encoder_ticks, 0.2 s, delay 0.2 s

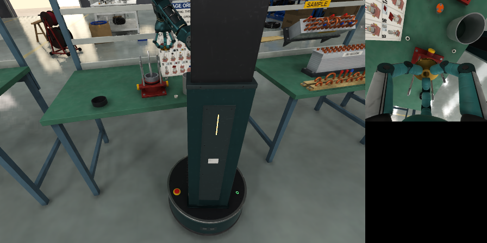R joints -49 10 118 -28 -97 -145, 363 250 1020, 1 0 -100, -100 -5 -1, 18, tips 0 -17 135, 16 9 135, -15 9 135. Torso joints 811. Base. Camera -720 102 1328, 79 5 -62, 3 -100 -3
1486,2166,3388,1726,948,398,18,0,-17,135,16,9,135,-15,9,135,811,0,0,2048

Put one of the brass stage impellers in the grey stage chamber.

1331,2244,3346,1697,898,409,4,0,-11,132,5,4,129,-5,4,129,811,0,0,2048
